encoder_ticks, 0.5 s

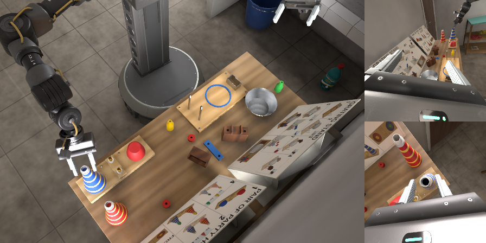R joints 107 72 -108 80 -62 -9 -64, 585 -648 178, 48 -18 -86, -33 -94 1, 49. L joints 45 47 -15 112 -56 11 -132, 573 202 337, 44 -89 -14, -83 -34 -43, 110. Torso joints 708. Camera 1007 -595 1190, -34 27 -90, 57 82 3
3264,2862,818,2961,1348,1944,1322,49,2563,2583,1872,3319,1410,2167,546,110,708

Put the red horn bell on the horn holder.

3287,2861,830,2959,1319,1947,1320,52,2563,2583,1872,3320,1410,2168,546,110,708
